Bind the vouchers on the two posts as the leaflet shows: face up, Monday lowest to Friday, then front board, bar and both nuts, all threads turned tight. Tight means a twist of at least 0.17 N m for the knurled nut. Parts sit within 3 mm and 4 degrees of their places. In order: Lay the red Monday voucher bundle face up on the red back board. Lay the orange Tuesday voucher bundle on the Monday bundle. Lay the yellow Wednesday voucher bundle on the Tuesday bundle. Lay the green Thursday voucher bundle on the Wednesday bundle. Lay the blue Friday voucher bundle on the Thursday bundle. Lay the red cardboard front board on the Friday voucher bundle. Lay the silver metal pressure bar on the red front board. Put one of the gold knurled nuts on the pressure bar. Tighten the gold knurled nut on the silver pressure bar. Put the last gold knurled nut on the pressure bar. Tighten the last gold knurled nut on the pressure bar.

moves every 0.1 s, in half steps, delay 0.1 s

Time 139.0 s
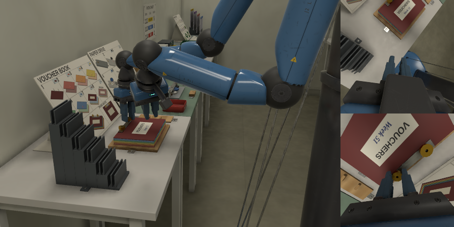C520 R459622566500600500424500435024e535545549 L485589489498585553593482531015e562553436

R500500500500604500500
R500500500500606500500
R500500500500604500500
R501500501500604500500
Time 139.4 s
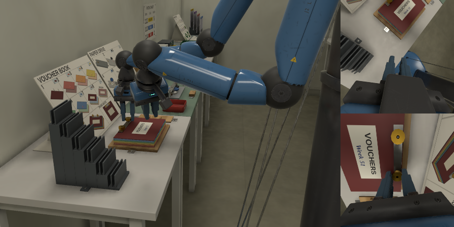C520 R459622566500600500400500508024e535545549 L485589489498585553593482531015e562553436

R501500501500604500500
R500502500501604499500
R500502500501604499500
R500502500501604501500
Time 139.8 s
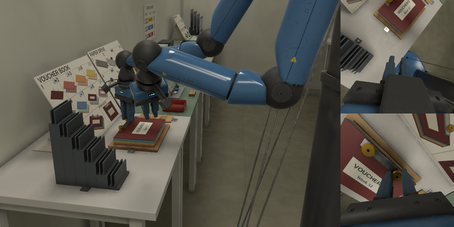C520 R459622566500600500436500577024e534544549 L485589488498585553593482531015e562553436

R501502501501598501510
R501502501500566500508
R501502501500528500500
R500502500500508500500
